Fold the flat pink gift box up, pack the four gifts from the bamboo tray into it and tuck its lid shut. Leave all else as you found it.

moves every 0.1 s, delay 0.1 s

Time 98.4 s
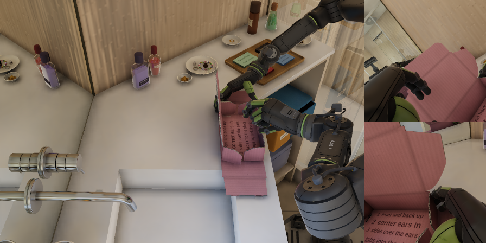C543 R549704493496556418400502506096t514479618i522616617m505615622r488609620l473604602e636650567 L555675442449576541559565452044t515483624i523424626m506424626r490460566l478461560e570631341

Rt499507502i500495502l498500500 L501509448505510506500e570496431
Rt499508503i500494503 L498512448505508506500t500499500i500501500e572497444
Rt498509503i500493503r500501500l498499500 L496514448505507506500e561491461
L495515449505507506500m500501500
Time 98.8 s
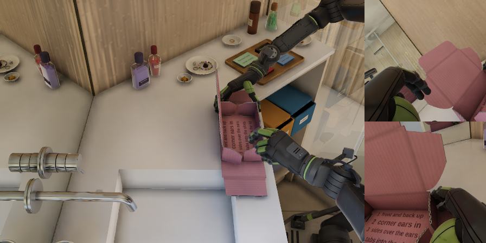C543 R549704493496557418400502506096t514481619i521616618m505616622r488608620l473603603e636650567 L554680420449568553547574451043t515482624i523424626m506424626r490460566l478461560e599628317

Rt498506502m499493502 L495513456504506505500
Rt499505502i500494503 L497511466504505503500
Rt499503501i500495502l497502499 L499506479503504502500
Rt500502501i500497502l498503498 L500502492
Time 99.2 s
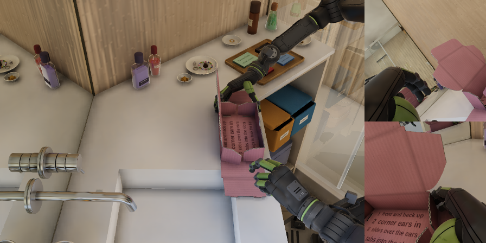C543 R549704493496557418400502506096t514480619i521616618m505616622r488609620l474602604e636650567 L553685404449562560539578452042t515482624i523424626m506425626r490460566l478461560e609625312

Rt500501500i500498501
Ri500499501m500494502
Rt500501500i500499500l498504498 L501498501
Rt501500500i500500499
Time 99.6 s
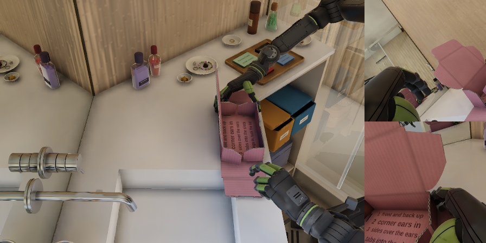C543 R549704493496556418400502506096t514479618i521617618m505615622r488609620l474602603e636650567 L552685404449562560539578452042t515482624i523424626m506425626r490460566l478461560e609625312

hold
hold
Rt500502500i500498501l499500500
Rt499504501i500497502r500499500
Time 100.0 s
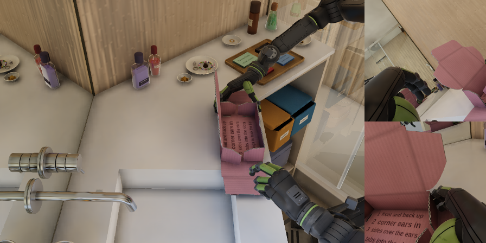C543 R549704493496556418400502506096t514478618i521617617m505615622r488609620l473605602e636650567 L552685404449562560539578452042t515482624i523424626m506425626r490460566l478461560e609625312

Rt498505501i500496502l498499501
Rt498506502i500494503m499494501r500501500 L502499497496499497500
Rr500501500l498498501 L502499492491497491500
L502499489488495488500
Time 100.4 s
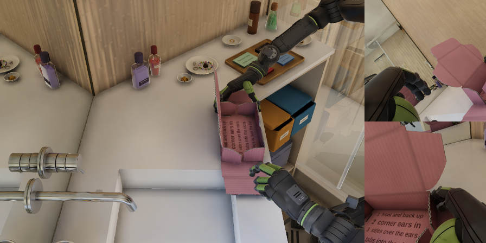C543 R549704493496556418400502506096t514480618i521616618m505615622r488609620l473605602e636650567 L553686402452569555545572448042t515482624i523424626m506425626r490460566l478461560e613623311

L503499489486495488500
L503500490488496489500
Rt499504501i500496501l499499501 L502500493492498491500
Rt499503501 L501500494493498493500
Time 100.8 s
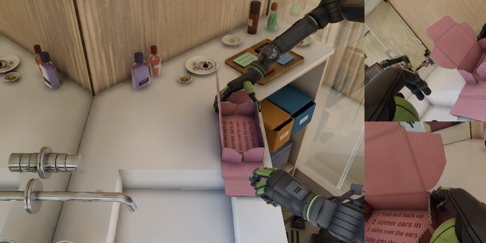C543 R549704493496556418400501506096t514480619i521616618m505616622r488609620l473605602e636650567 L554687397462584539558554440042t515482624i523424626m506425626r490460566l478461560e621621309

Ri500497502l499500500 L501499495493498494500
Rt499504501i500496502l498499500 L504500496493500494500
Rt499505502i500495503 L509501498493503494500
Rt499504502i500495502e499499500 L512500500493506494500e497487501
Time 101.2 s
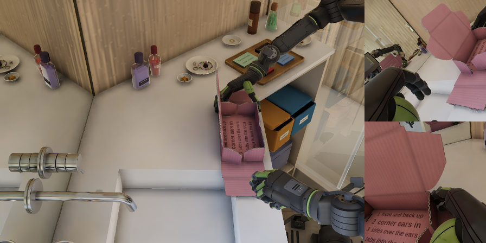C543 R549704493496556418400502506096t514480618i521616618m505615622r488609620l473603603e636650567 L556687395470590531562543434042t515482624i523424626m506425626r490460566l478461560e622618309

Rt499503501i500496501l498502499 L516499505496510496500
Rt500503501i500497501 L521498511498516499500
Rt500502500i500499500l498503498 L522497513500517501500
L519498512501515500500
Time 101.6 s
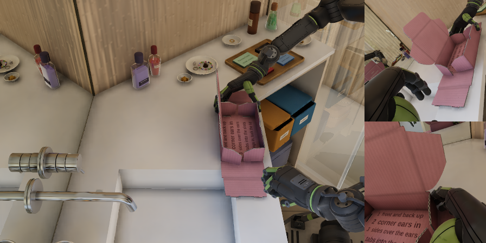C543 R549704493496556418400502506096t514480618i521616618m505615622r488609620l473603603e636650567 L564686399479592533548539422042t515482624i523424626m506425626r490460566l478461560e620613310

L517498511501514500500
Rt500504502i500497502l498502499 L513500509504512502500
Rt499507503i500494503 L507501508508509504500
Rt499508503l497501499 L501501507512505505500
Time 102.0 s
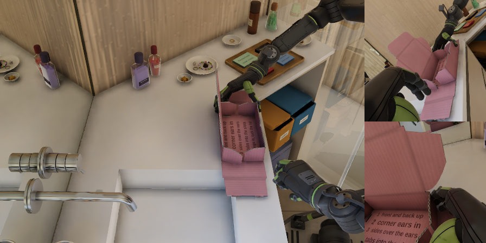C543 R549704493496556418400502506096t514480619i521616618m505615622r488609620l473604603e636650567 L570686404483589542532546417042t515482624i523424626m506425626r490460566l478461560e619615310

Rt499505501i500495502 L496502504515501506500
Rt500503500i500497501l498501500 L490504502517498508500
Rt500501500i500498501l498502499 L487506501517496508500
R501497502496500499500i500499501 L485511499516493507500i500501500
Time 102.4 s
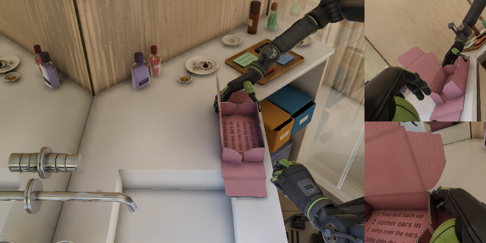C543 R549704493496556418400502506096t514480618i521616618m504615622r488609620l473604603e636650567 L566687406473573562528568432042t515482624i523424626m506425626r490460566l478461560e616622310

R501490505489500499500t499504502i500496502 L482519497514490507500
R501484508484500500500i500495502l498500500 L481525495510488506500t500499500m500501500e488533508
R501481510482500501500t499504501i500496501 L482529493507487505500
R501485508486500501500t500502500i500498500l499500500 L487524494504490503500
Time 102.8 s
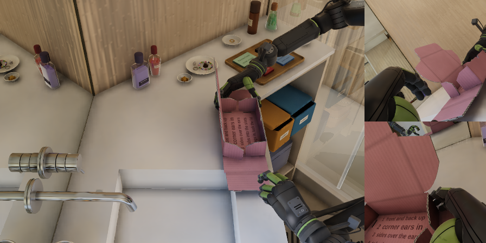C543 R549698495497539408400503505096t513480619i521615618m503615622r488609620l472605602e642658564 L556697404456559567532580450041t515481624i523425626m506426626r490460566l478461560e610635314

R501492504493500501500t500501500i500499500 L494511497
hold
R501499499t499505502i500497502l500499501 L501499500500499500500
Rt499506502i500495502m501495501
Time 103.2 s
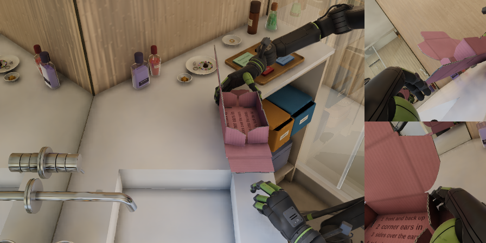C543 R549696496497533406400503505096t513479618i521616618m503615622r488609620l472605602e644660563 L554700403452558566533581452041t515481624i523425626m506426626r490460566l478461560e609639315

Rt499506502i500494503m501494502r500499501l499498501
Rt499504501i500495502
Rt500503501i500497502l499500500
R502498501i500498501l499503499
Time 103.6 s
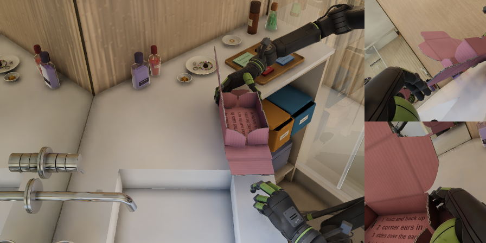C543 R549696496497533406400503505096t513480619i521615618m503615622r488608621l473601604e644660563 L554700403452558566533581452041t515481624i523425626m506426626r490460566l478461560e610639315

Rt500502500i500499500
Rt500501500i500499500
Rt501500500l499502499
Rt500502501i500498501l499501500
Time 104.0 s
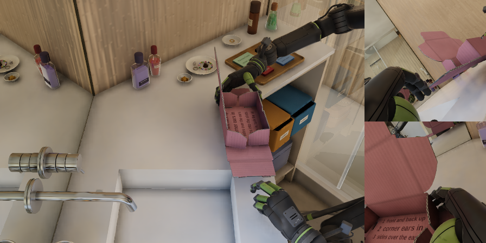C543 R549696496497533406400503505096t513480618i521616618m503614622r488608621l473604602e644660563 L554700403452558566533581452041t515481624i523425626m506426626r490460566l478461560e610639315

Rt500504501i500496501l499500500
Rt501500501i500498502m500503498r500506496l500505496
Rt501499500l500506496
Rl500506496
